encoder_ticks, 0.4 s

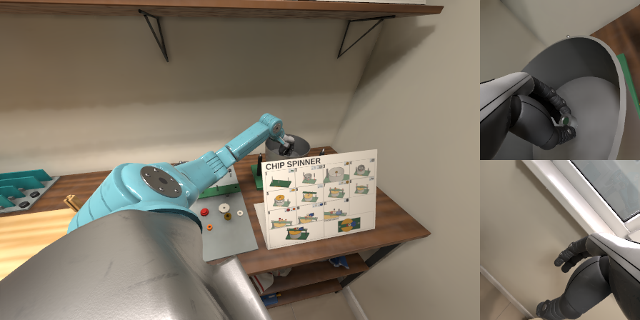R joints 24 78 3 129 65 -92 49, 411 -401 283, 0 0 -100, 97 -26 0, 60, tips 15 9 125, 24 84 126, 6 84 125. L joints 44 43 -11 74 40 -69 5, 599 480 131, 6 1 -100, -99 -14 -6, 14, tips 15 -32 124, 24 -62 125, 7 -59 125. Torso joints 358. Base. Head 58 38. Camera 98 74 577, 42 67 -61, 85 -53 0
2326,2933,2086,3513,2791,999,2609,60,15,9,125,24,84,126,6,84,125,2545,2539,1920,2885,2503,1265,2100,14,15,-32,124,24,-62,125,7,-59,125,358,0,0,2048,2708,2476

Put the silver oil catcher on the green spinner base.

2319,2933,2093,3514,2791,999,2608,60,15,9,125,24,84,126,6,84,125,2539,2534,1912,2880,2490,1275,2101,0,18,-56,115,21,-47,120,6,-48,120,358,0,0,2048,2707,2476
